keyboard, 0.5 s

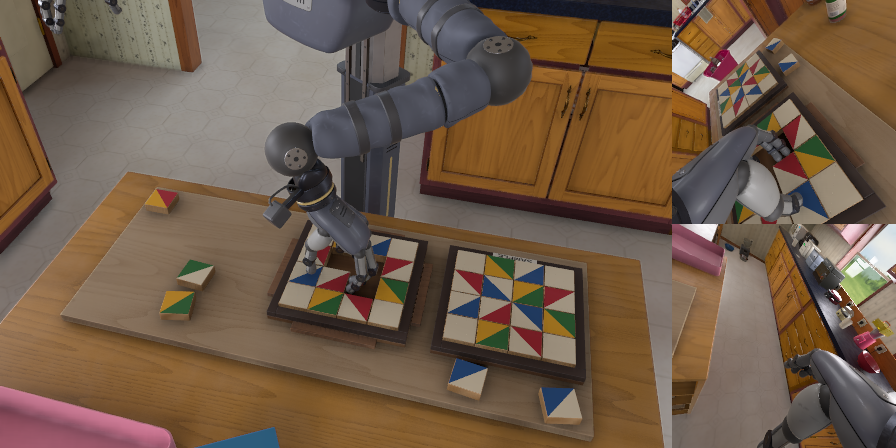R -463 491 1103, 0 100 0, -75 0 -66, 96, tips 15 -12 123, 21 106 124, 4 106 125, -13 107 122, -28 104 102. L -8 703 652, -21 98 5, -94 -21 27, 52, tips 15 -14 125, 24 -80 125, 6 -80 125, -10 -40 65, -22 -39 59. Base. Camera 754, 0 68 74, 100 0 0

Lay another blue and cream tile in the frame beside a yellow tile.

L> d34 r25 s23 e13 l2 z2 ring 0 0 1
